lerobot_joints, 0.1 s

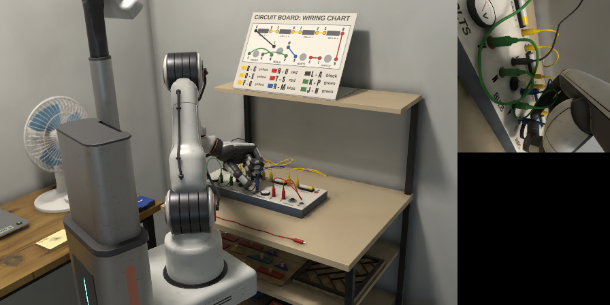R joints -55 21 117 -91 69 51, 512 266 812, 22 -67 -70, 95 31 0, 0, tips 24 52 155, 26 78 158, 9 64 89, -14 61 80, -31 59 72. Torso joints 380. Camera -537 -967 1519, 56 75 -34, 79 -61 -5
{"j1.pos": -54.5, "j2.pos": 20.7, "j3.pos": 116.5, "j4.pos": -90.8, "j5.pos": 69.4, "j6.pos": 50.9, "grip.pos": 0, "thumb_x.pos": 23.7, "thumb_y.pos": 52.1, "thumb_z.pos": 155.0, "index_x.pos": 26.0, "index_y.pos": 77.7, "index_z.pos": 157.6, "middle_x.pos": 9.4, "middle_y.pos": 63.8, "middle_z.pos": 89.1, "ring_x.pos": -14.3, "ring_y.pos": 61.2, "ring_z.pos": 79.7, "little_x.pos": -31.1, "little_y.pos": 59.3, "little_z.pos": 72.4, "t1.pos": 379.9}

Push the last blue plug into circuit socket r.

{"j1.pos": -54.6, "j2.pos": 20.9, "j3.pos": 116.5, "j4.pos": -90.8, "j5.pos": 69.4, "j6.pos": 51.1, "grip.pos": 0, "thumb_x.pos": 26.1, "thumb_y.pos": 65.1, "thumb_z.pos": 148.5, "index_x.pos": 28.6, "index_y.pos": 65.2, "index_z.pos": 150.1, "middle_x.pos": 9.4, "middle_y.pos": 63.8, "middle_z.pos": 89.0, "ring_x.pos": -14.9, "ring_y.pos": 61.0, "ring_z.pos": 79.9, "little_x.pos": -30.4, "little_y.pos": 59.3, "little_z.pos": 72.4, "t1.pos": 379.8}
